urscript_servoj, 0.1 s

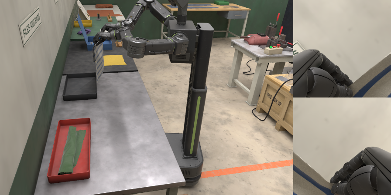R joints 131 33 -131 120 25 -65 116, 598 -112 347, 64 1 -76, 76 0 64, 0, tips 13 32 105, 22 41 105, 5 42 105, -8 36 47, -18 35 43. L joints 98 43 -93 120 20 -77 87, 597 111 347, 64 0 -77, -77 0 -64, 0, tips 12 -31 106, 20 -42 106, 5 -44 106, -8 -36 47, -18 -35 42. Torso joints 768. Base. Camera 215 1642 822, 3 -87 -49, -100 -5 3
servoj([2.2790, 0.5832, -2.2876, 2.1015, 0.4360, -1.1341, 2.0167]) # right
rq_move(255) # right
set_thumb([0.013, 0.032, 0.105]) # right
set_index([0.022, 0.041, 0.105]) # right
set_middle([0.005, 0.042, 0.105]) # right
set_ring([-0.008, 0.036, 0.047]) # right
set_little([-0.018, 0.035, 0.043]) # right
servoj([1.7117, 0.7576, -1.6170, 2.0996, 0.3449, -1.3479, 1.5258]) # left
rq_move(255) # left
set_thumb([0.012, -0.031, 0.106]) # left
set_index([0.020, -0.042, 0.106]) # left
set_middle([0.005, -0.044, 0.106]) # left
set_ring([-0.008, -0.036, 0.047]) # left
set_little([-0.018, -0.035, 0.042]) # left
set_torso([0.768])
set_base([0.000, 0.000, 0.0000])

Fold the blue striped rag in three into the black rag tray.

servoj([2.2772, 0.5809, -2.2870, 2.1006, 0.4394, -1.1366, 2.0181]) # right
set_thumb([0.014, 0.048, 0.100]) # right
set_index([0.018, 0.032, 0.102]) # right
set_middle([0.005, 0.037, 0.102]) # right
set_ring([-0.008, 0.036, 0.048]) # right
servoj([1.7117, 0.7613, -1.6171, 2.1008, 0.3459, -1.3456, 1.5243]) # left
set_thumb([0.014, -0.049, 0.100]) # left
set_index([0.017, -0.034, 0.102]) # left
set_middle([0.004, -0.036, 0.102]) # left
set_little([-0.018, -0.034, 0.043]) # left
set_base([0.017, -0.033, 0.0978])
